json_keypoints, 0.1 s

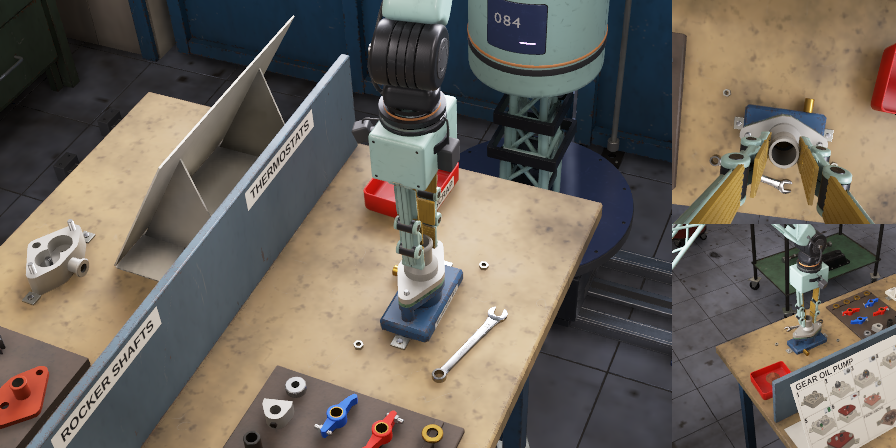R 875 113 133, 0 0 -100, -100 0 0, 36. Camera 1946 618 1296, -63 -38 -68, -44 89 -9
{"arm": {"points": [875.3, 112.5, 252.6, 903.0, 112.5, 132.5, 846.8, 112.6, 132.7]}}

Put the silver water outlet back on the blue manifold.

{"arm": {"points": [875.1, 112.5, 247.0, 897.6, 112.4, 127.0, 852.5, 112.5, 127.0]}}
